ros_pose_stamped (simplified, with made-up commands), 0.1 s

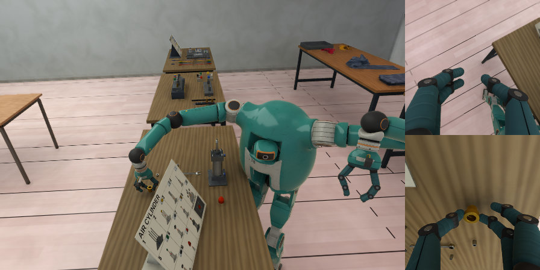R 519 -430 38, -17 -4 -98, 52 -85 -6, 35, tips 0 -23 146, 12 40 147, -12 17 147. L 331 421 338, 42 8 -91, 16 -99 -2, 30, tips 0 24 146, 12 -23 147, -12 -23 147. Base. Camera 1110 440 940, -66 -55 -51, -63 78 -3
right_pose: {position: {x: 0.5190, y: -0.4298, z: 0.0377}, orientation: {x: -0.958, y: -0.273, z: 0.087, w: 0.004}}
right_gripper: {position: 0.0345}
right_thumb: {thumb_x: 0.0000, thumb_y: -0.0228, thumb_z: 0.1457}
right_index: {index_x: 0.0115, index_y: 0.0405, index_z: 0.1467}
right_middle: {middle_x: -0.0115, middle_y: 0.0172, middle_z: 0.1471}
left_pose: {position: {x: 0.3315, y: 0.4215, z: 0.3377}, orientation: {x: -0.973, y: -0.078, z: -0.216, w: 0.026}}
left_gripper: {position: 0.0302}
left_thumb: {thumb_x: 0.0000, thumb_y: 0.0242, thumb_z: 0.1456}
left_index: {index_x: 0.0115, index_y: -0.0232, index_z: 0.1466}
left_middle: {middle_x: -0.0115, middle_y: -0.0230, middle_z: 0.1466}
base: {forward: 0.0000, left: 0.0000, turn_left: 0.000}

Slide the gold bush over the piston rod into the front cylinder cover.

right_pose: {position: {x: 0.5144, y: -0.4319, z: 0.0359}, orientation: {x: -0.955, y: -0.262, z: 0.139, w: 0.000}}
right_gripper: {position: 0.0196}
right_thumb: {thumb_x: 0.0000, thumb_y: -0.0147, thumb_z: 0.1433}
right_index: {index_x: 0.0115, index_y: 0.0408, index_z: 0.1468}
right_middle: {middle_x: -0.0115, middle_y: 0.0063, middle_z: 0.1431}
left_pose: {position: {x: 0.3313, y: 0.4215, z: 0.3378}, orientation: {x: -0.973, y: -0.078, z: -0.217, w: 0.026}}
left_gripper: {position: 0.0300}
left_thumb: {thumb_x: 0.0000, thumb_y: 0.0248, thumb_z: 0.1458}
left_index: {index_x: 0.0115, index_y: -0.0233, index_z: 0.1465}
left_middle: {middle_x: -0.0115, middle_y: -0.0227, middle_z: 0.1467}
